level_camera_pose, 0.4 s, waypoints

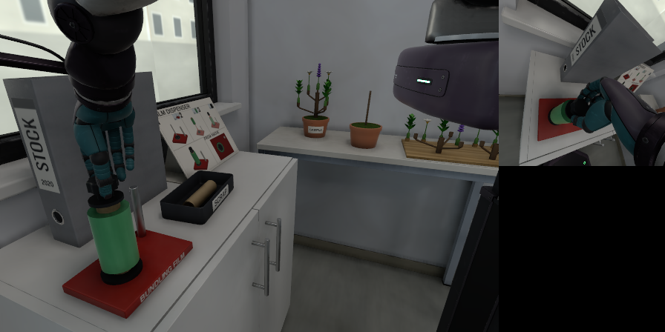R -214 165 367, 0 100 -3, -57 3 82, 33, tips 17 22 125, 22 71 125, 4 69 125, -12 64 122, -27 66 109. Base. Camera 344, 0 36 93, 100 1 0
R446541342500600497443503582033t500500500i500500500m500500500r500500500l500500500 B500500500

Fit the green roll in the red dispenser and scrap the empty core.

R446541341499600500535500594019t502534488i499480494m500491497
